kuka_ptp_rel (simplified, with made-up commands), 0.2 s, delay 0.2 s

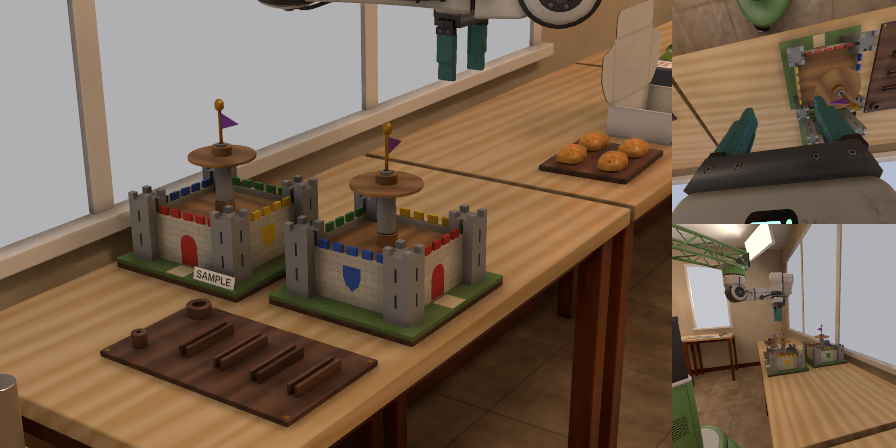R joints 9 91 82 132 -96 -96 -103, 419 -276 362, 0 0 -100, 62 79 0, 80. Torso joints 561. Base. Camera 666 1495 771, -2 -93 -35, -100 3 -2

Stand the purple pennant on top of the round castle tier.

END
